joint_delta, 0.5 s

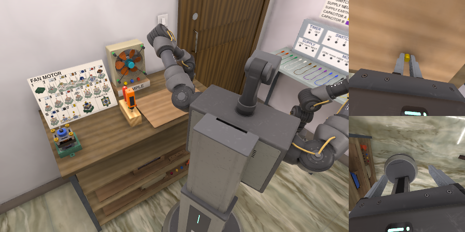R joints 127 15 -134 144 -43 -1 -156, 342 -180 914, 0 0 -100, 0 -100 0, 110. L joints -47 127 13 121 -44 3 32, 395 456 851, 0 0 -100, 94 -34 0, 15. Torso joints 679. Base. Camera -587 -133 1762, 61 42 -67, 58 -81 2

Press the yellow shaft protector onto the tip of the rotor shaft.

L757422368590393538455492 B500500500
